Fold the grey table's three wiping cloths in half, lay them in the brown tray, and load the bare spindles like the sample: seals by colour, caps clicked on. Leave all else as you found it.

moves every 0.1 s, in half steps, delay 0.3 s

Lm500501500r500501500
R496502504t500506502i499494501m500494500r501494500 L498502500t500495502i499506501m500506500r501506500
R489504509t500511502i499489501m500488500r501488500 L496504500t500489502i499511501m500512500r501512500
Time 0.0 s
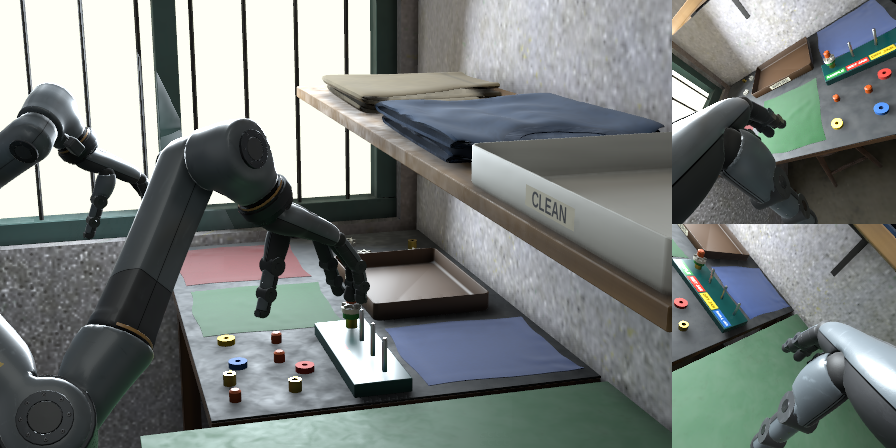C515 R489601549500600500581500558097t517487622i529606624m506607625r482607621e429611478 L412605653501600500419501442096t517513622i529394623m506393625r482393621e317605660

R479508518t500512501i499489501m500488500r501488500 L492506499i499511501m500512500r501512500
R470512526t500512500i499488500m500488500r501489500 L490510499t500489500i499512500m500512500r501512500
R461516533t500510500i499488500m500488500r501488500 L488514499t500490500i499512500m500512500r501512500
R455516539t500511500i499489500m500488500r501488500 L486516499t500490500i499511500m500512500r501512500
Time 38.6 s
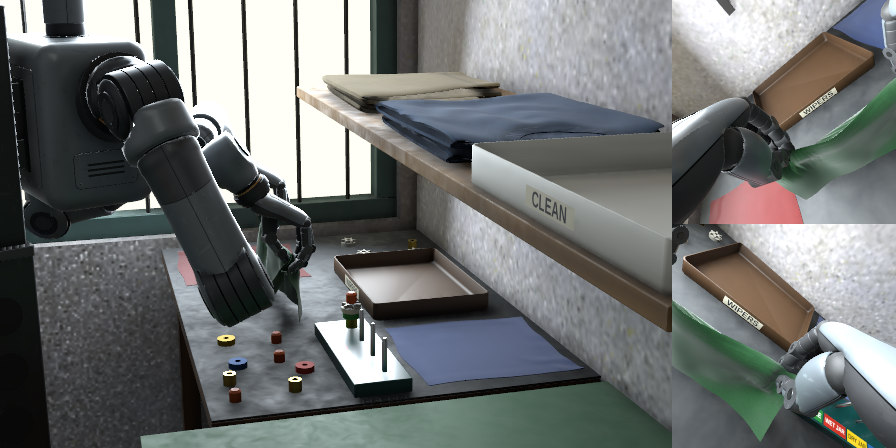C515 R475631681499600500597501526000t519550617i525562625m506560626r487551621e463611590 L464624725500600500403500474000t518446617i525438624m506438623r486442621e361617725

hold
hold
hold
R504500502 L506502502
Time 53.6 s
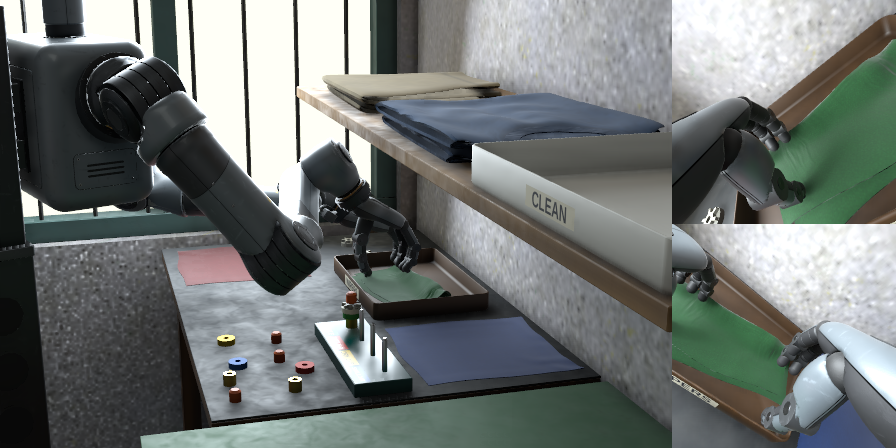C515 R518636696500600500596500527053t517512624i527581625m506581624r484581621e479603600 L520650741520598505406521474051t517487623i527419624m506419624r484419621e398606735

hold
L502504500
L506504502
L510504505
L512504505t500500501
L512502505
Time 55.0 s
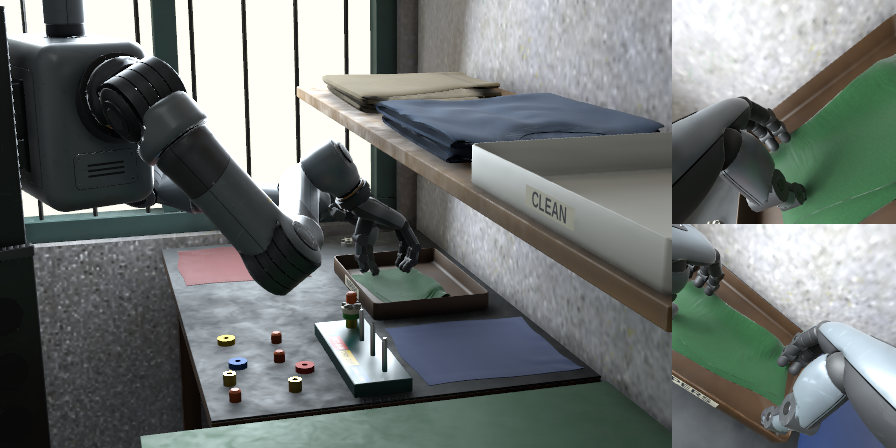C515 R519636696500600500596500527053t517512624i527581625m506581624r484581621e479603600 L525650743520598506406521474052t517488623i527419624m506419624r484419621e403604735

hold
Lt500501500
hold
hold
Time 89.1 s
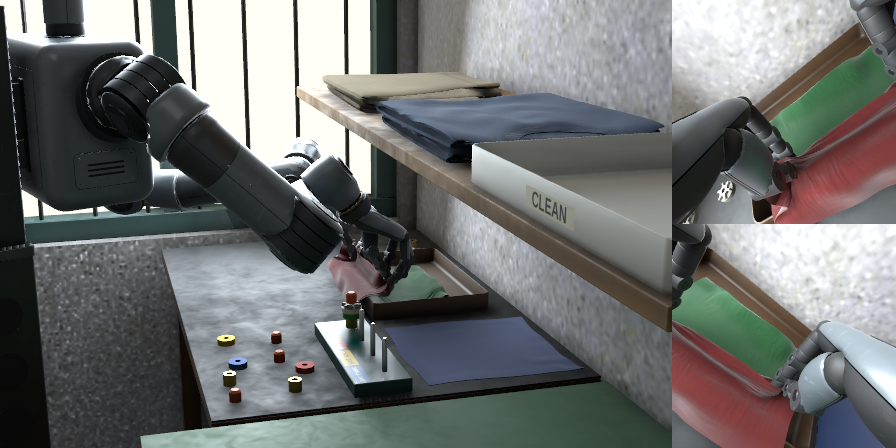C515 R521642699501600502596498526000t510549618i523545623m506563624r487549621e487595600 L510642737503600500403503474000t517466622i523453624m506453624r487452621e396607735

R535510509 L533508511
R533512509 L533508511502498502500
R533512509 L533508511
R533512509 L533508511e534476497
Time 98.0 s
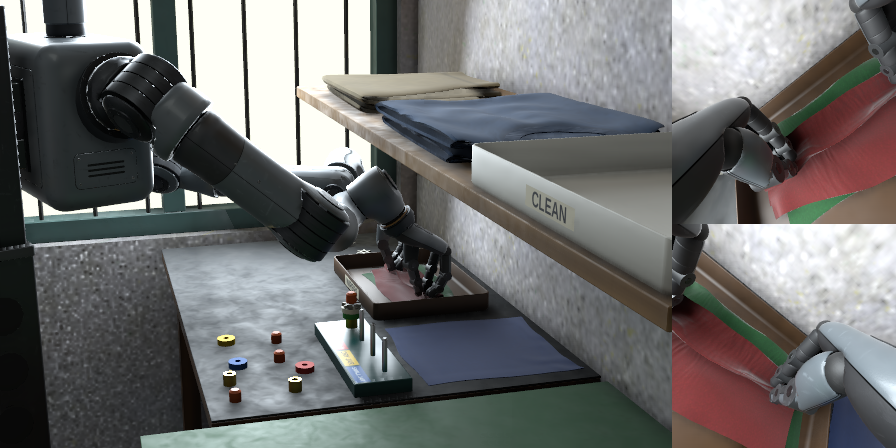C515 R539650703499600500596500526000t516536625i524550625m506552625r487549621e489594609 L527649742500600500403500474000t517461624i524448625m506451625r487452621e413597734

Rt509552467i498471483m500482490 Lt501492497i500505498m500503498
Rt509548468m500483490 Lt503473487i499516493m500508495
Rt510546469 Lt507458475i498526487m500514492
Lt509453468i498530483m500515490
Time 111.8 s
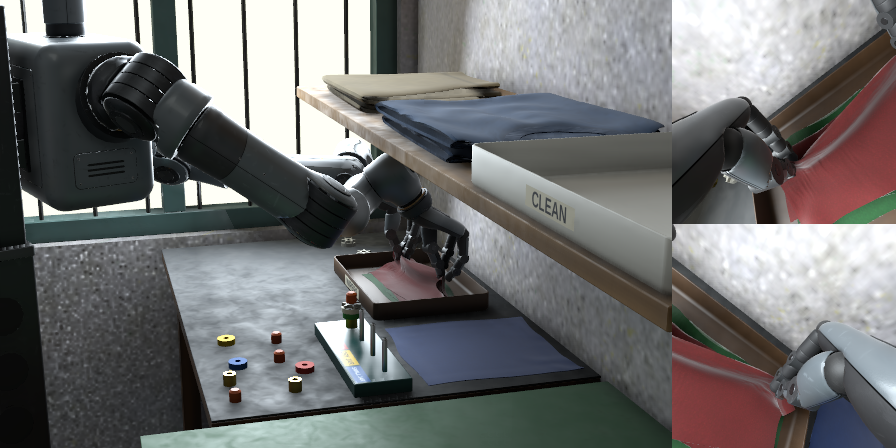C515 R546642704500600499597500526000t513543623i523544622m506554626r487548621e492590611 L532645746500600500403500474000t515462623i524450625m506451625r487453621e419592733

R496502498 L510498503
R498500498 L506498502
R498502500
hold
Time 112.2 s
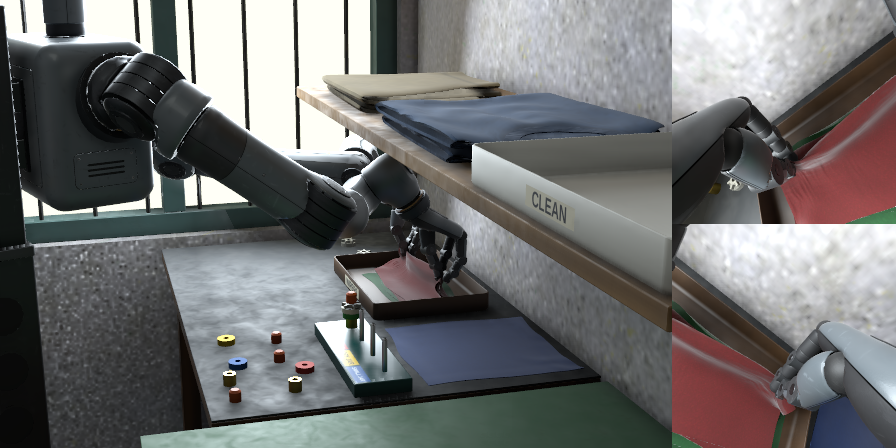C515 R546643704500600499597500525000t513543623i523544622m506554626r487548621e492590611 L535643747500600500403500474000t515462623i524450625m506451625r487453621e422590733

hold
hold
R500500500502500500500t510540475i498481488m500484491r500502500 L502502500t508459476i498525486m500513492r500498500
R502500500t506519490i500501499m500496496r499510501 Lt504479490i499508495m500500497r499490501
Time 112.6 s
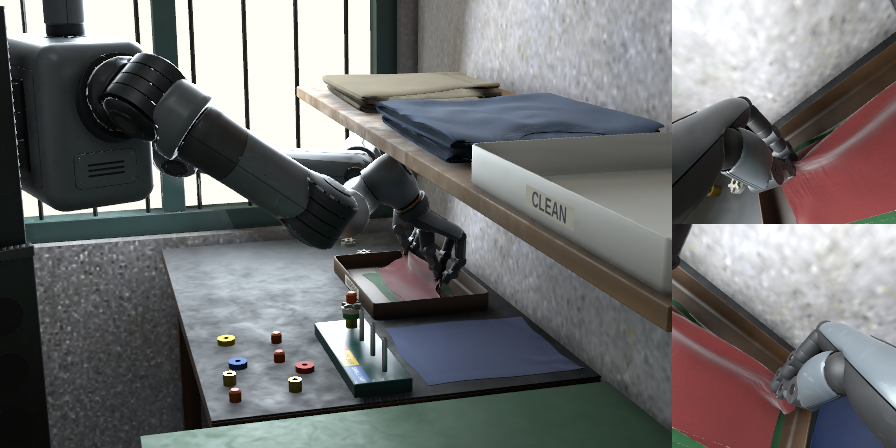C515 R545643703500600499597500525000t513543623i523544622m506554626r487548621e492590610 L535643747500600500403500474000t515462623i524450625m506451625r487453621e422589732

Rt504492499i502518502m500511498r498517501 L502500500t502505499i501488500m500487499r498483501
R502502500500498500500t503480501i502521502m500515499r498520501 L502500500t501515501i502481500m500482500r498480501
R502502500t504476501i502520501m500514499r499513499 Lt501519501i502480499m500481500r499488499
R504502500t501484501i501514500m500508500 L502502500t500514502i501487500m500488501r499493499
Rt500495500i501506500m500502500 Lt500505500i500496500m500496500
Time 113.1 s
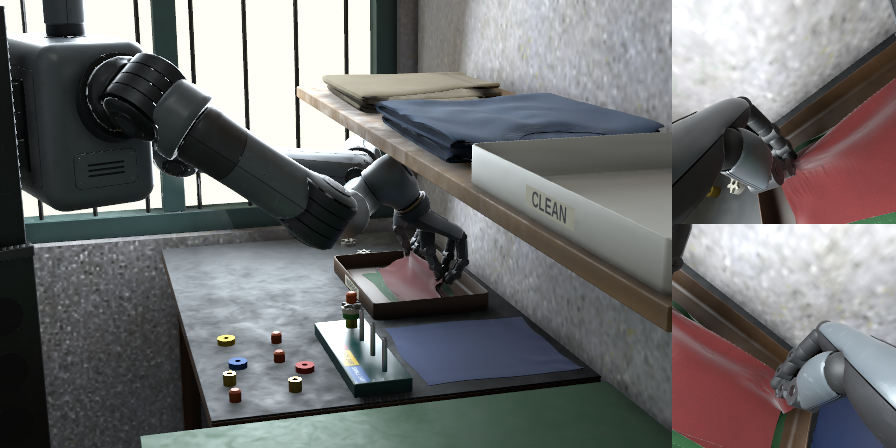C515 R546643704500600500597500526000t514544622i524550623m506558625r487556622e492590610 L536643747500600500403500474000t516460622i524447625m506446624r487444622e423589732

R502500502i500502500r500501500
R502502502 L502500500t500499500
R502502500i500499500 L502502500t500499500i500501500m500501500
R502500500
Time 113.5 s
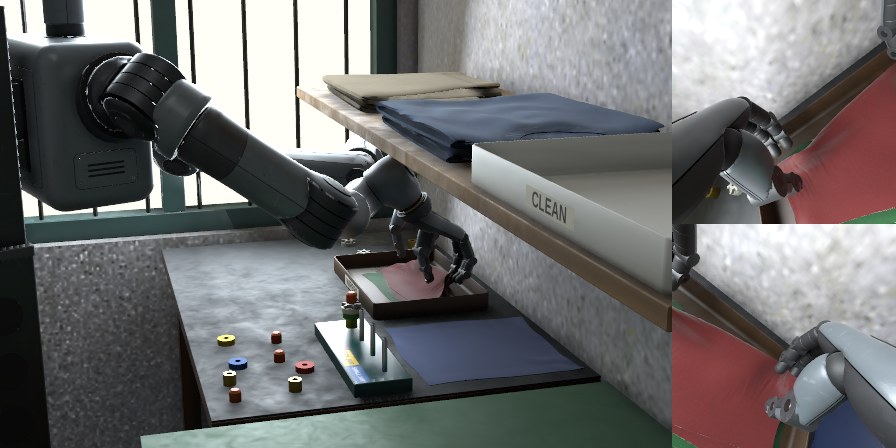C515 R546644704500600500596500526032t517523623i526570624m506571624r485569621e492590611 L536644748500600500403500474032t517477624i526429624m506429625r485431621e423588732

hold
L500498500
hold
hold
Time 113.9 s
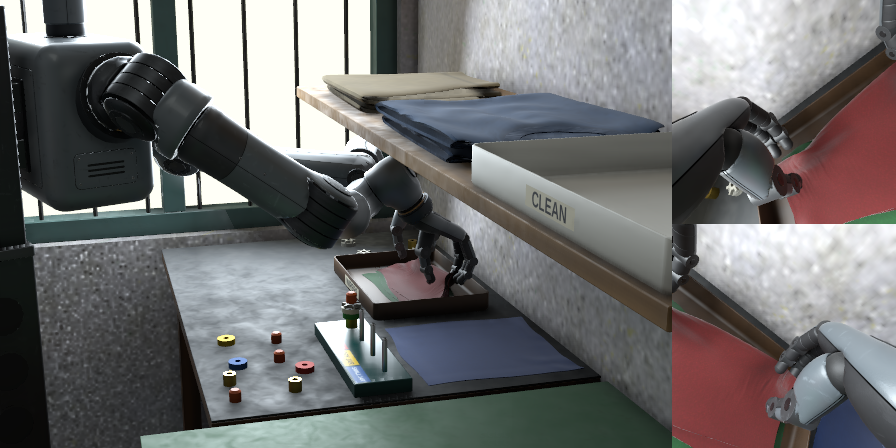C515 R547644704500600500596500526030t517524623i526570624m506570624r485570621e492590611 L537644748500600500403500474030t517476623i526430624m506430624r485430621e424588731

hold
R502500500 L502498500
R506498502 L504498502
R510498503 L508496503
R514496503 L512496503
R516496503 L514494503
R518494505 L514492503
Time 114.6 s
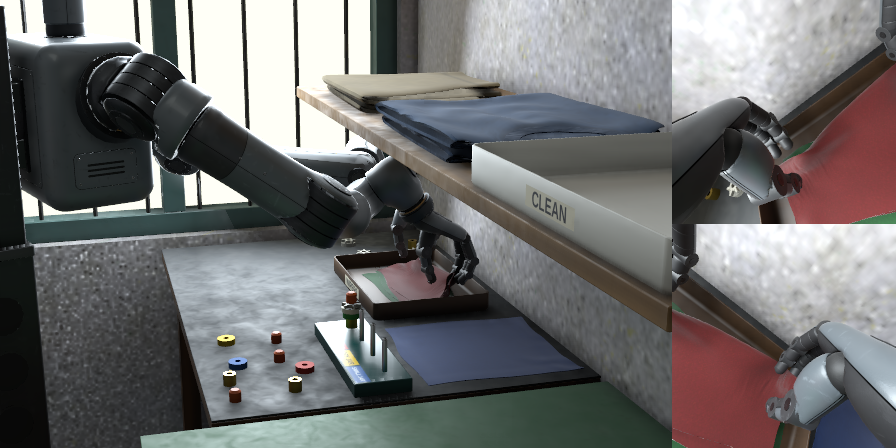C515 R548644704500600500596500526030t517524623i526569624m506570624r485570621e492590611 L537644748500600500403500474030t517476623i526430624m506430624r485430621e424587731

R516492503 L510492505
R512488503 L508488505
R506484502 L506486502
R504482500 L502484500
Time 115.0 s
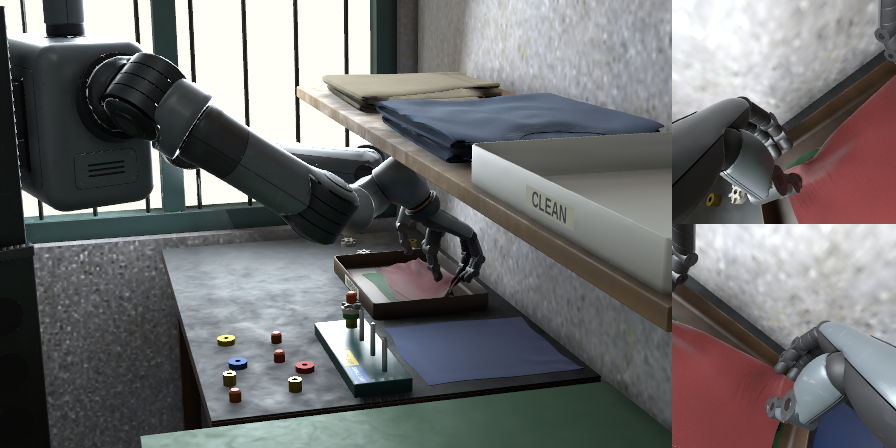C515 R551643705500600500596500526030t517524623i526569624m506570624r485570621e493589613 L540643748500600500403500474030t517476623i526430624m506430624r485430621e428584729

R502482498 L500482500
R500484500500500502500 L500484500
R498488500 L500488500
R500492500 L500492500
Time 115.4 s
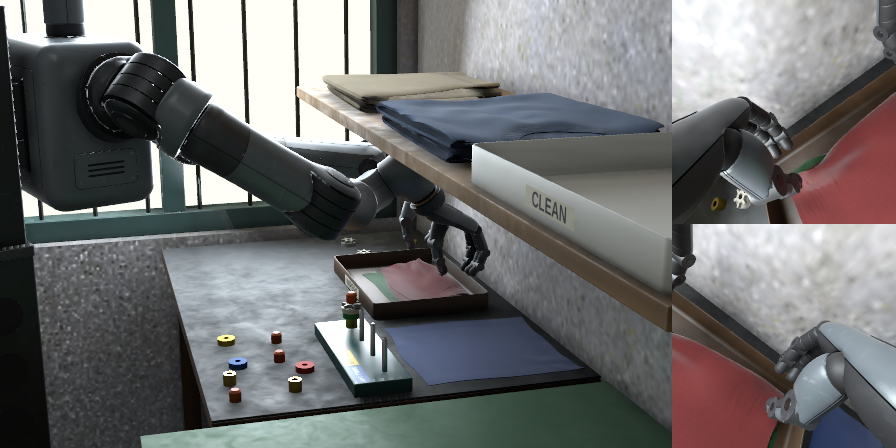C515 R553640705500600500596500526030t517524623i526569624m506570624r485570621e494587614 L541640749500600500403500474030t517476623i526430624m506430624r485430621e429582729

R500496500
hold
hold
R494498496t500494500i501507500m500506500r499507500 L492500497500498500500t500506500i501494500m500494500r499493500
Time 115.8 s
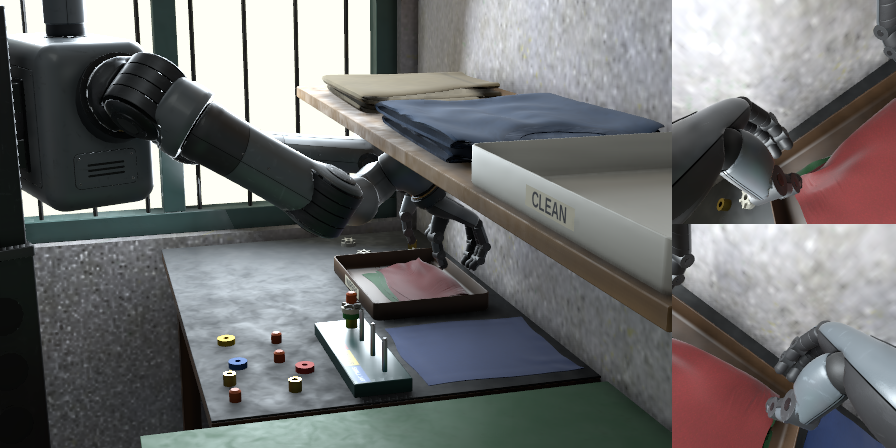C515 R553637705499600500596501526030t517524623i526569624m506570624r485570621e494587614 L541637749500600500403500474030t517476623i526430624m506430624r485430621e429582730

R488498493500498498500t500488500i501512500m500512500r499512500 L485498493t500512500i501488500m500488500r499488500e479516518
R481498486500496498500t500483500i502517500m500516500r499515500 L473498488500496500500t500516500i502484500m500484500r499485500
R473498482500496498500t500482500i502518500m500518500r498518500 L463498485500494500500t500518500i502483500m500482500r498483500
R470496478502494498500t500483500i501516500m500516500r499516500 L455500480500494498500t500517500i501484500m500484500r499484500
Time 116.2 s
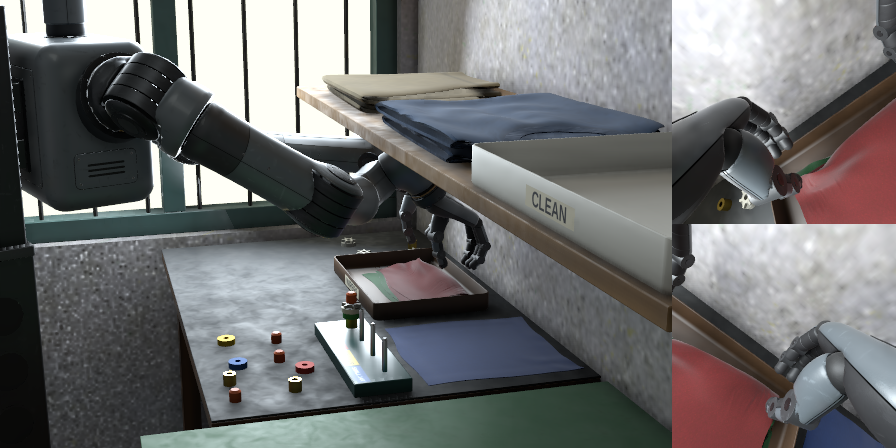C515 R552637705499600500596501526032t517523623i526571625m506571624r485571621e494587613 L541637749500600500404500473031t517477623i526429624m506429624r485429621e428583730

R466496477502494500500t500489500e497500460 L452498478500494498500
R464496475500494500500e499498460 L448498478500494500500
R464496475500492498500 L448498478500494500500
R464498475500492498500 L448498478500492500500
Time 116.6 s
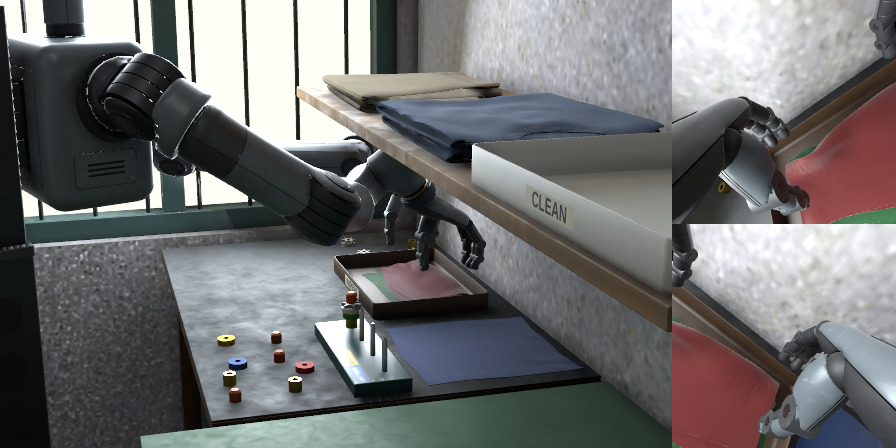C515 R546637701501600501595499530078t517500623i528594625m506594625r483594621e493588605 L532637745501600501405501469077t517500624i528407625m506407625r483407621e416593736

R464496477500494498500 L450496478500492500500
R468498477500494500500 L456498478500494500500
R473498480500494500500 L461500483500496500500
R479498486 L471500488500496500500
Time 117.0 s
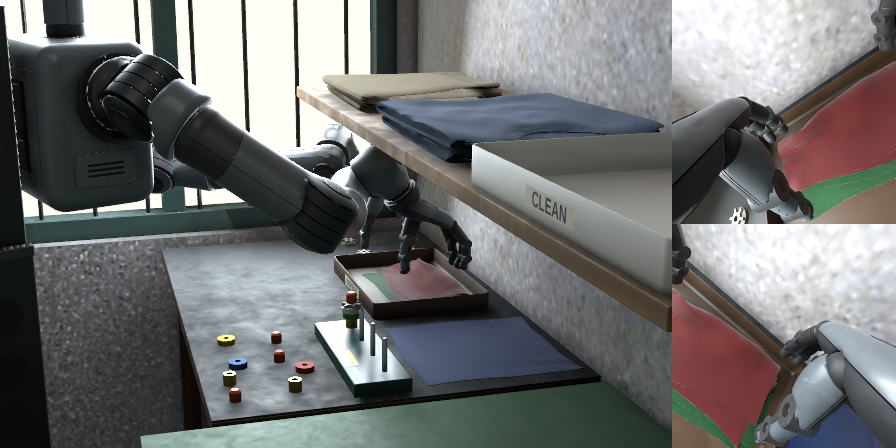C515 R538636696502600501594497535084t517497623i528596625m506597624r483596621e492589596 L521636740502600501407502464083t517503624i528404625m506404625r483404621e406600738

R485500491500498500500 L481500490
R492500495 L490500495
hold
L500500500
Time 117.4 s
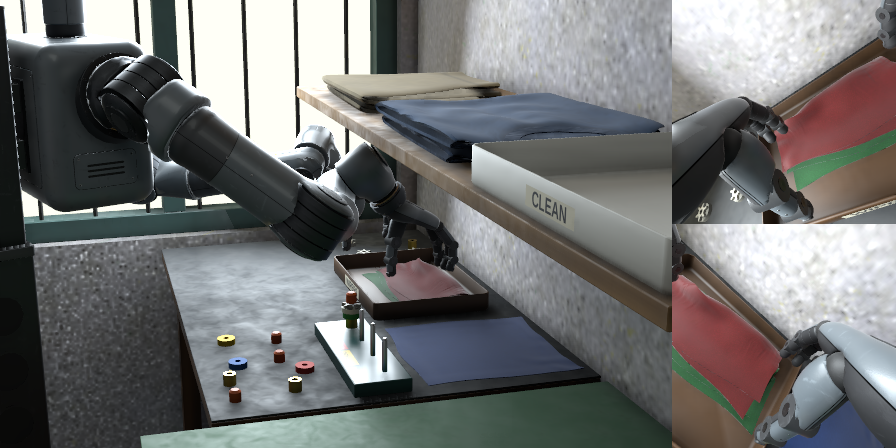C515 R533636692503600502592497538084t517497623i528596625m506597624r483596621e490589592 L514636737503600501408503461083t517503624i528404625m506404625r483404621e401603737

hold
B501500500
B508500500
B517500500
B521500500
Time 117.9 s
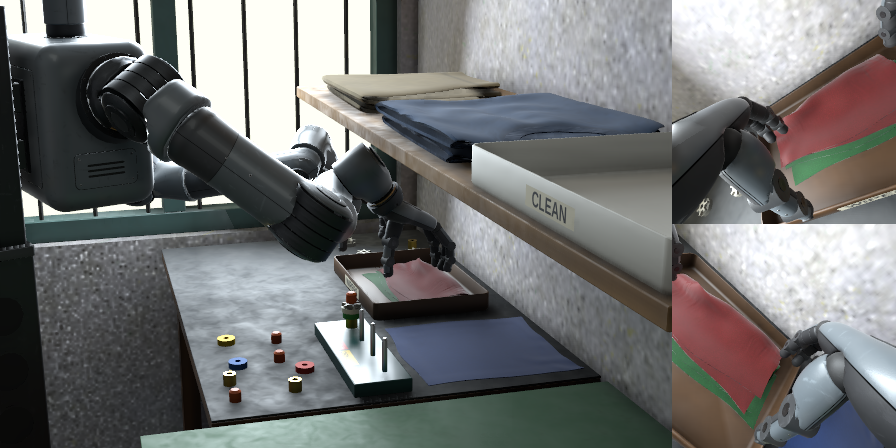C515 R532636692502600502592497539084t517497623i528596625m506597624r483596621e490589591 L512636737502600501408503461083t517503624i528404625m506404625r483404621e400604737

B515500500
R500500500 B505500498
B500500494
B499500489
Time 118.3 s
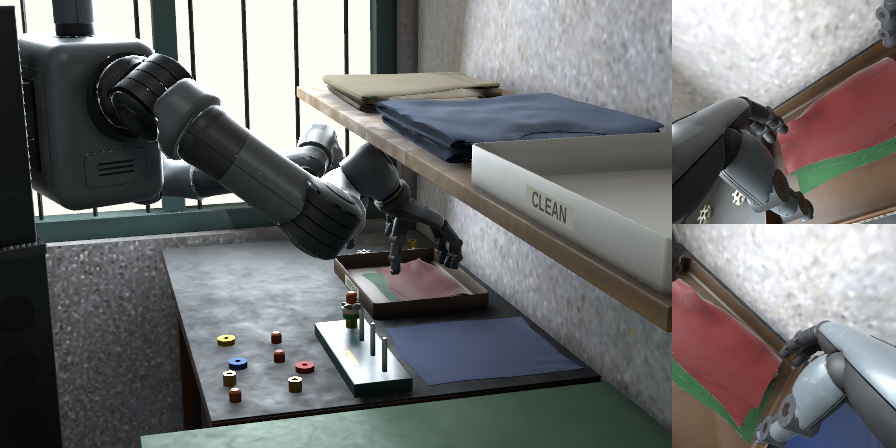C515 R537636695503600502592497539084t517497623i528596625m506597624r483596621e495589594 L517636740503600501408503461083t517503624i528404625m506404625r483404621e405604741

B499500486
B500500487
B500500490
hold
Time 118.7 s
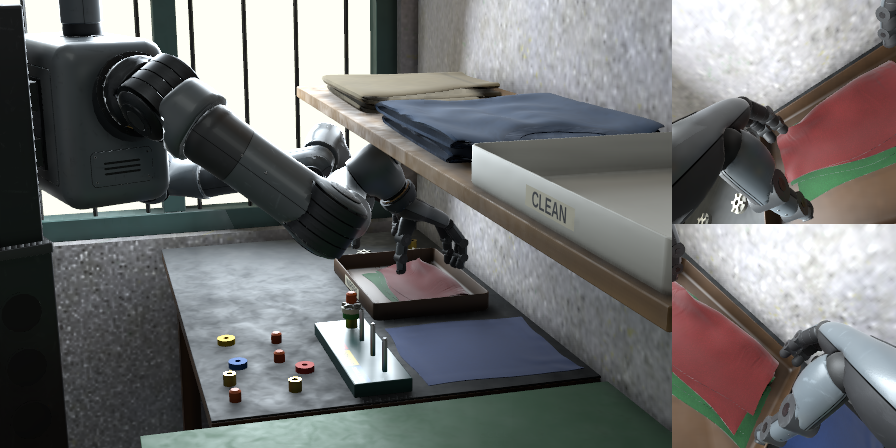C515 R538635693503600502593497537084t517497623i528596625m506597624r483596621e495589594 L519635738503600501408503462083t517503624i528404625m506404625r483404621e407604741

hold
hold
hold
hold
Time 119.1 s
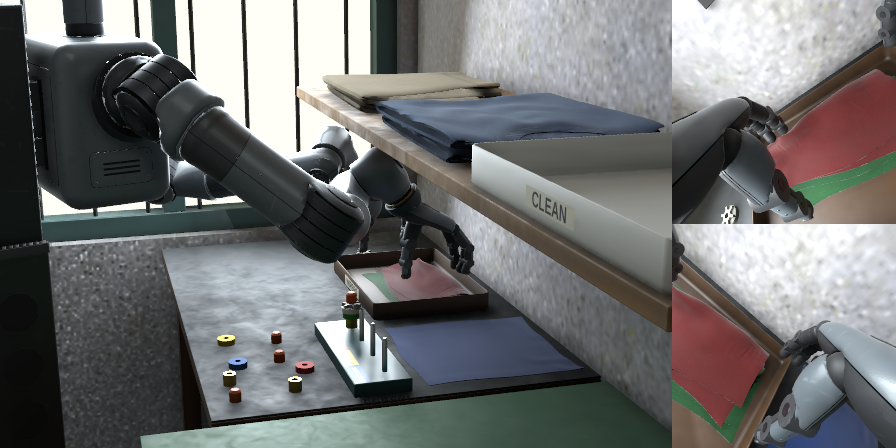C515 R540636689502600502594497534084t517497623i528596625m506597624r483596621e494589590 L522636735502600501406503465083t517503624i528404625m506404625r483404621e410604741

hold
hold
hold
hold
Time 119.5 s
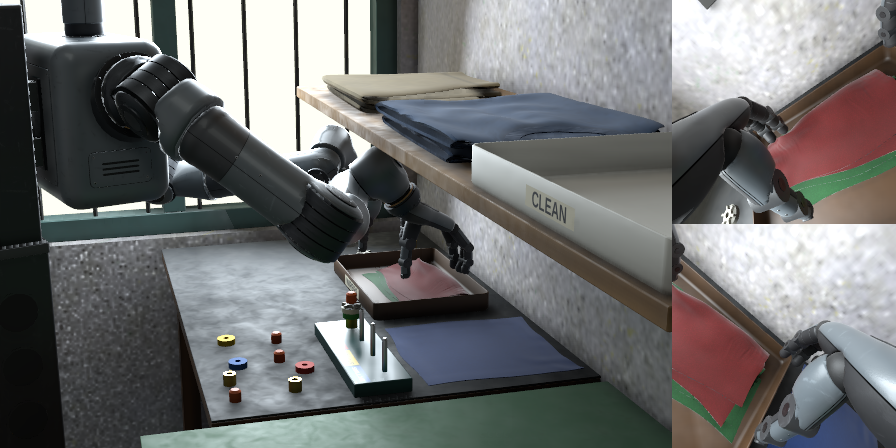C515 R540636689502600502594497535084t517497623i528596625m506597624r483596621e494589590 L522636735502600501406503465083t517503624i528404625m506404625r483404621e410604741

hold
hold
hold
hold
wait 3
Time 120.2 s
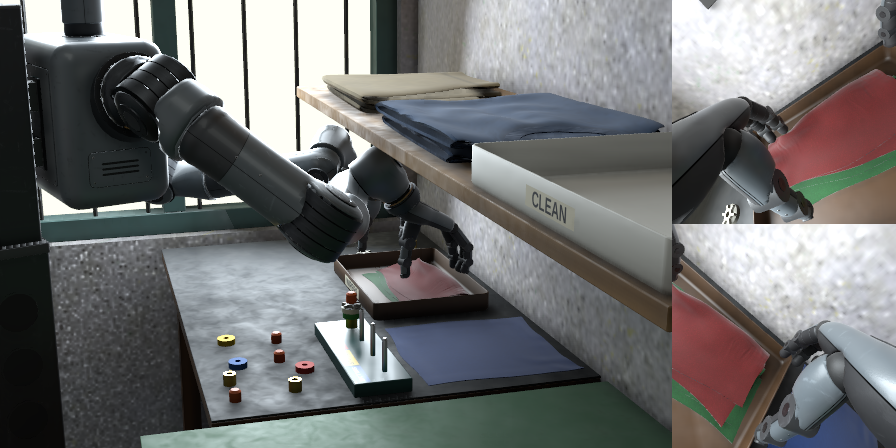C515 R540636689503600502594497535084t517497623i528596625m506597624r483596621e494589590 L522636735502600501406503465083t517503624i528404625m506404625r483404621e410604741

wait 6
R503500492t500506500i500495500m500495500r500495500 L505500492t500495500i499506500m500505500r500505500
R505500482500502500500 L509500483500502500500
R510500469t500506500i500495500m500495500r500495500 L514500469500504500500t500495500i499506500m500505500r500505500
R513500459500504502500t500502500i500499500m500499500r500496500 L519500459500504502500t500496500i500504500m500504500r500504500
R516500451500504502500t500513500i499493500m500496500 L524498452500504502500t500495500i500504500m500502500
R518500447498504502500t500502500i500497500m500498500 L526498446500506502500t501479499i499512500m500506499
R520500445498506502500t500511500i500494500m500496500r500499500 L527500442500506500500t500497500i500502500m500501500e531488482
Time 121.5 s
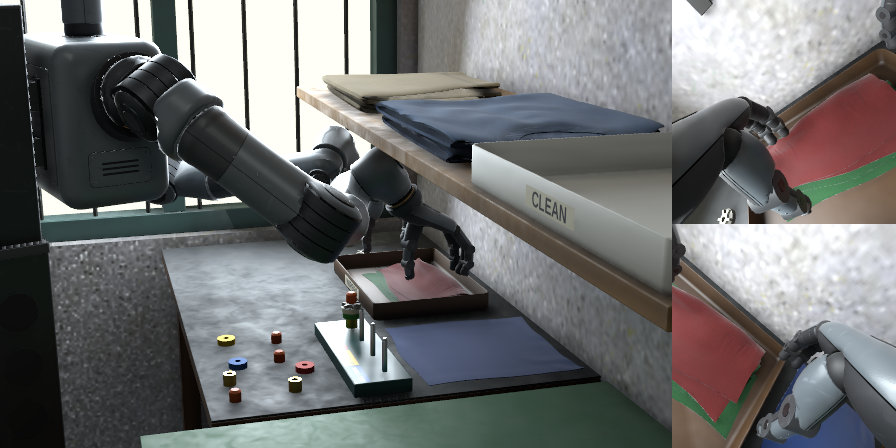C515 R541636686503600502594497534073t517503623i528592625m506592624r483592621e493588588 L524636731502600501406503466073t517498624i528410625m506408625r483408621e412604739

R520500445t500496500i500501500m500499500 L527500442500506500500t500503500i500497500e534476497
R518500445500506500500t500496500 L526500444e538466507
R518500443498506502500 L526500446498504502500e542460507
R520500443498504502500 L526500446498506502500e540464499
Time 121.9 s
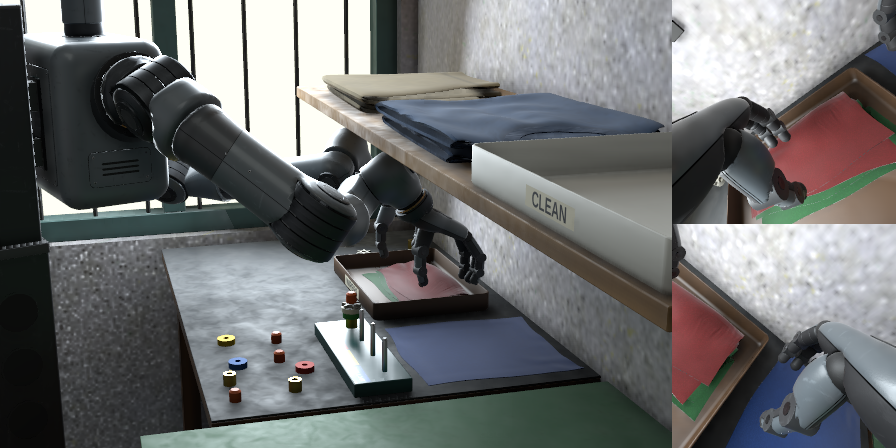C515 R545636674501600501595499530063t517509624i527587625m506589624r484589621e491585580 L529636720501600501405501470053t517485624i527418625m506413624r484411621e418602735

R518500443500504500500 L526500444500506500500e536476481
R518500443 L525500442500504500500e531486468
R519502441e489466463 L523500440500504498500
R519502441 L521502439500504498500
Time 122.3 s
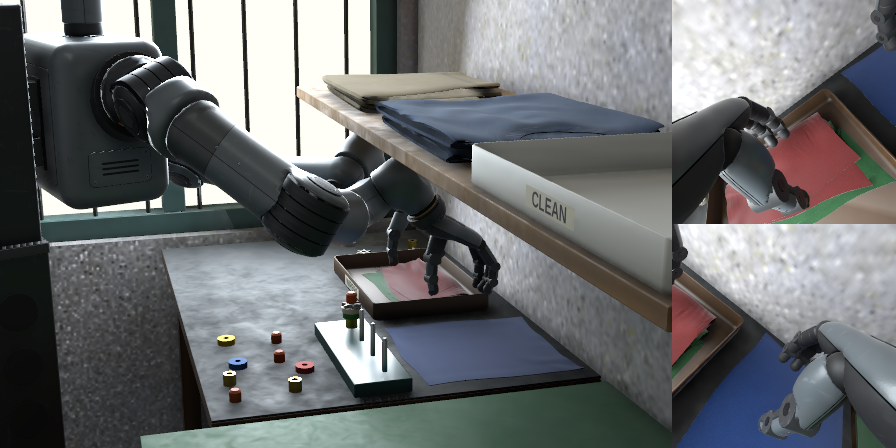C515 R550636661500600500596500527067t517506624i527588625m506588624r484589621e488580569 L536636706500600500403500474066t517494624i527412625m506412625r484411621e429593734

R517502441498500498500 L521502441
R518502443 L521500441500504498500
R518502443 L521500441e527478464
R519502441 L523502440500504498500e532464472
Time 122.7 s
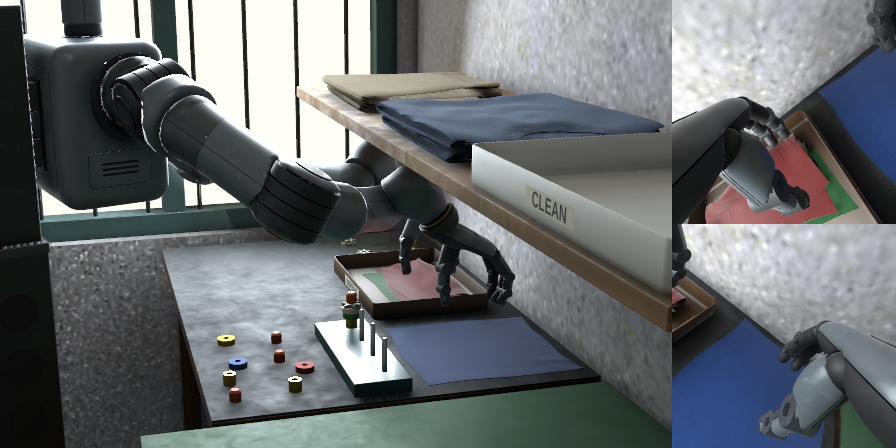C515 R554636648500600501597499526067t517505624i527588625m506588624r484589621e485573561 L541636693500600501403500476066t517494624i527412625m506412625r484411621e435591725

R519502441 L523502442e534456473
R518504445500500498500 L520504443498504498500e532458470
R516508451 L518508449e527462466
R511518463 L513516463e519472467
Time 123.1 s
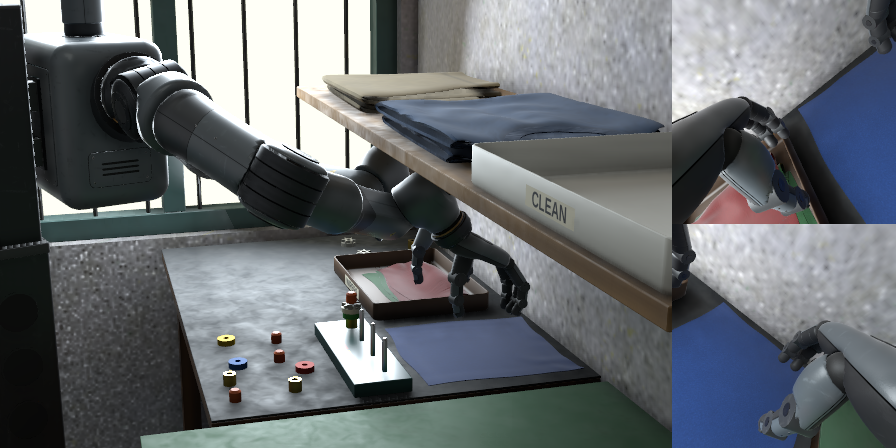C515 R558637635501600500597499526067t517505624i527588625m506588624r484589621e482566556 L546637680501600501402501479066t517494624i527412625m506412625r484411621e442584717

R506526478 L508524477e512482473
R503526490 L505526490e505492482
R500522498 L502520498e503496490
R500512500 L500512498500502500500
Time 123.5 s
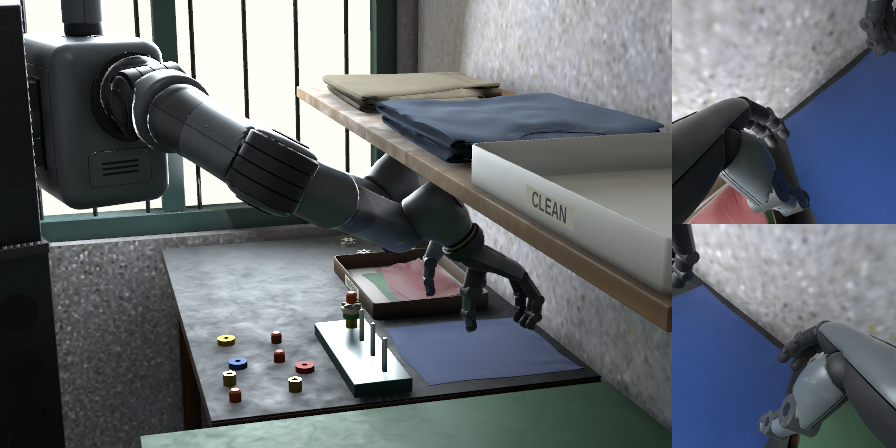C515 R561639626502600500597498526067t517505624i527588625m506588624r484589621e480563554 L549639671502600500402502481066t517494624i527412625m506412625r484411621e446579712

hold
hold
hold
hold
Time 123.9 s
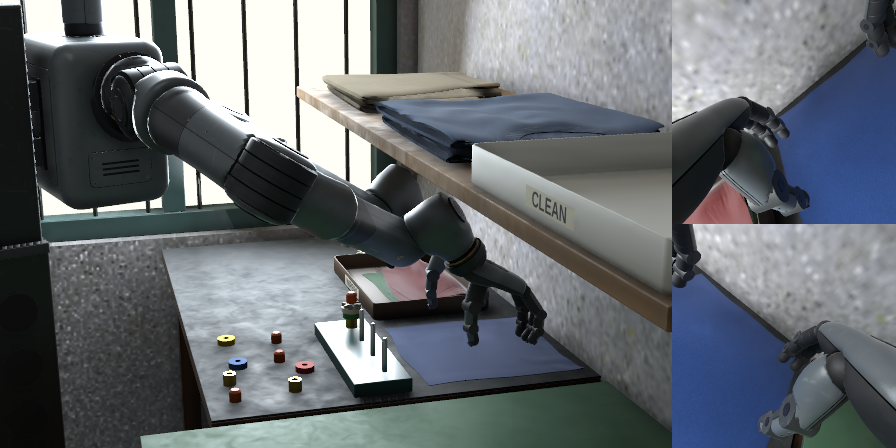C515 R561644625502600500597498526067t517505624i527588625m506588624r484589621e479566554 L550644670502600500402502481066t517494624i527412625m506412625r484411621e446577709

Re488524499
Re476552500
R500500498e470564504
Re467568507
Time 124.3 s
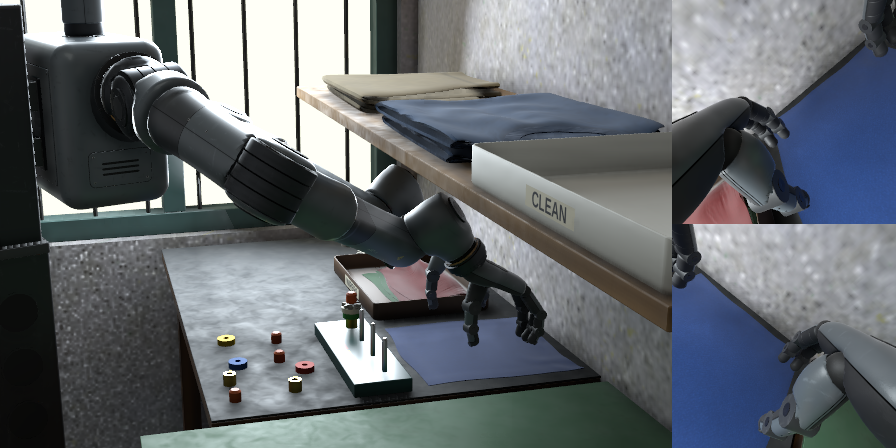C515 R561643625502600500597498526067t517505624i527588625m506588624r484589621e478568554 L550643670502600500402502481066t517494624i527412625m506412625r484411621e446577709

R500498498e465572515
R500500496e464574521
Re464572529
R500500498e465572537
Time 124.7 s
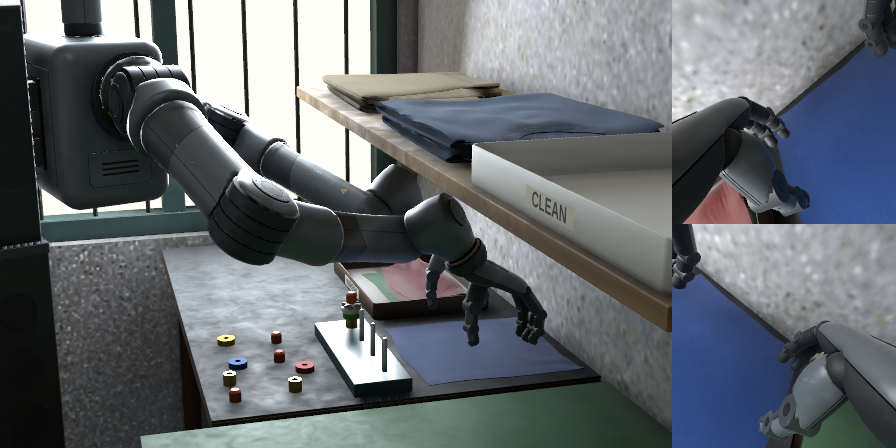C515 R561644625502600501597498526067t517505624i527588625m506588624r484589621e472582556 L550643670502600500402502481066t517494624i527412625m506412625r484411621e446577709

R500498498e466570546
Re466568552
R498502498e470560554
Re483534537
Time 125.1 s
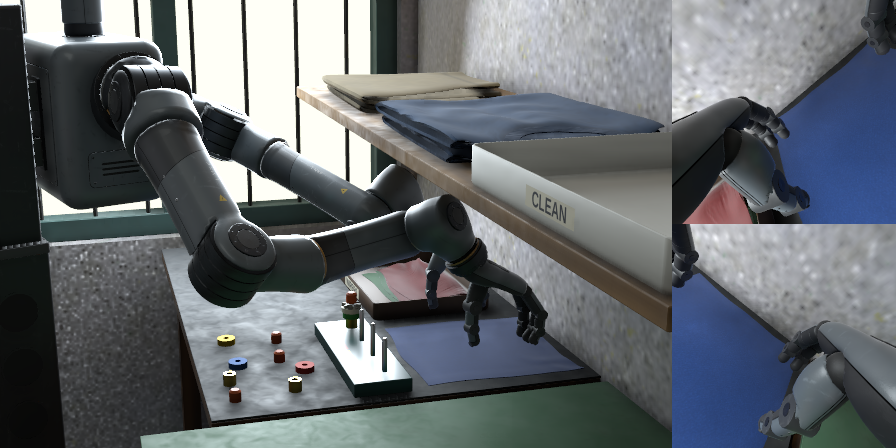C515 R561643625502600501596498526067t517505624i527588625m506588624r484589621e466594561 L550643670502600500402502481066t517494624i527412625m506412625r484411621e446577709

hold
hold
R500500500500502500500
hold
